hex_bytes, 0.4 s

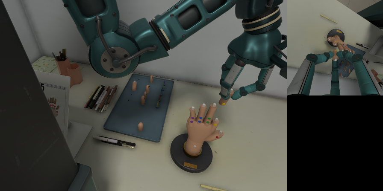R 217 279 326, -12 99 -5, -93 -9 35, 10, tips 0 -13 151, 12 7 151, -12 7 152. Base. Camera 553, 2 67 74, 100 -3 0

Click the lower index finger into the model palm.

8667CD8E07DD7F1885EDB800800800800800800800800800800800800
